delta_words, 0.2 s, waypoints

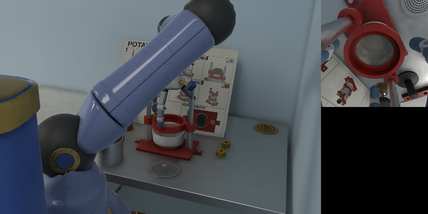R 36 399 952, 1 100 2, -99 1 -17, 112, tips 0 -65 146, 56 32 147, -55 32 147. Base. Camera 510, 1 37 93, 100 -3 0

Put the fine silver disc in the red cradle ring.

R right 1 up 1 close 2t500505500i499499500m501500500 B500500500
